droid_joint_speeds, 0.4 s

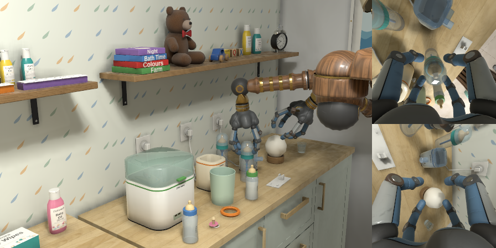R joints 65 66 -84 141 47 -84 105, 624 -173 1050, 62 25 -74, 67 -66 34, 77, tips 0 -48 178, 49 0 179, 0 49 179, -49 0 179. L joints -65 95 95 105 -90 -89 46, 640 53 1005, -4 -12 -99, -6 -99 12, 74, tips 0 46 179, 47 0 179, 0 -47 178, -47 0 179. Torso joints 317. Base. Camera -605 1354 1561, 77 -59 -24, -61 -79 -2

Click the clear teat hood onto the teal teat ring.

[0.00, 0.00, 0.00, 0.00, 0.00, 0.00, 0.00, 0.60, 0.000, 0.000, 0.000, 0.000, 0.000, 0.000, 0.000, 0.000, 0.000, 0.000, 0.000, 0.000, 0.00, 0.01, -0.01, 0.00, -0.01, -0.01, 0.00, 0.62, 0.000, 0.003, 0.000, 0.000, 0.000, 0.000, 0.000, 0.000, 0.000, 0.000, 0.000, 0.000, 0.000, 0.000, 0.000, 0.000]
